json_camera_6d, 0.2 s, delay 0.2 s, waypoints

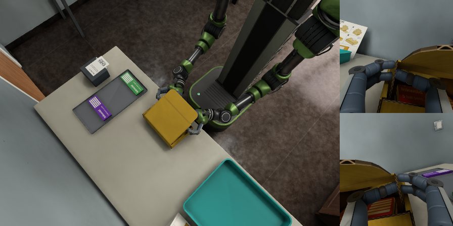R -53 -62 1118, -73 54 -42, -68 -63 37, 0, tips 0 -4 122, 12 9 133, -12 14 128. L 79 81 1071, -73 54 -42, -63 -77 10, 0, tips 0 4 122, 12 -10 133, -12 -13 128. Base. Camera 1943, 2 -33 -94
{"right": {"position": [-0.053, -0.062, 1.118], "rotation": [0.066, -0.557, -0.828, -0.682, -0.631, 0.370], "gripper": 0.000, "thumb": [0.000, -0.004, 0.122], "index": [0.012, 0.009, 0.133], "middle": [-0.012, 0.014, 0.128]}, "left": {"position": [0.079, 0.081, 1.071], "rotation": [0.271, -0.334, -0.903, -0.629, -0.771, 0.097], "gripper": 0.000, "thumb": [0.000, 0.004, 0.122], "index": [0.012, -0.010, 0.133], "middle": [-0.012, -0.013, 0.128]}, "base": [0.000, 0.000, 0.000]}

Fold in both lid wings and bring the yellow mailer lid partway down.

{"right": {"position": [-0.049, -0.062, 1.114], "rotation": [0.059, -0.548, -0.834, -0.686, -0.629, 0.365], "gripper": 0.005, "thumb": [0.000, -0.008, 0.122], "index": [0.012, 0.014, 0.132], "middle": [-0.012, 0.017, 0.128]}, "left": {"position": [0.079, 0.076, 1.069], "rotation": [0.267, -0.323, -0.908, -0.619, -0.780, 0.095], "gripper": 0.004, "thumb": [0.000, 0.008, 0.123], "index": [0.012, -0.013, 0.133], "middle": [-0.012, -0.017, 0.128]}, "base": [0.000, 0.000, 0.000]}
